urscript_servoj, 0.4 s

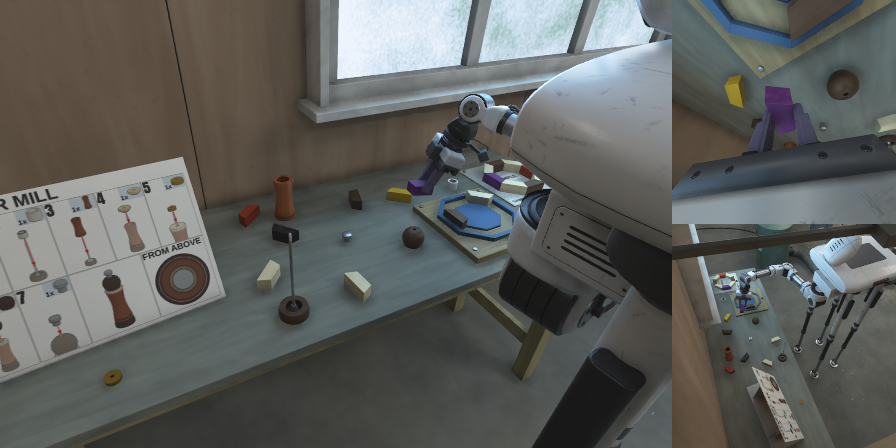R joints 87 89 -80 100 103 -81 -51, 707 -253 116, 28 28 -92, -88 46 -13, 27. Torso joints 558. Base. Camera 76 461 617, 68 -47 -57, -56 -83 2
servoj([1.5229, 1.5500, -1.3918, 1.7459, 1.7936, -1.4094, -0.8897])
rq_move(193)
set_torso([0.558])
set_base([0.000, 0.000, 0.0000])

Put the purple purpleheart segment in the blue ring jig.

servoj([1.4324, 1.5549, -1.4107, 1.3255, 1.8722, -1.6367, -1.4291])
rq_move(255)
set_torso([0.560])
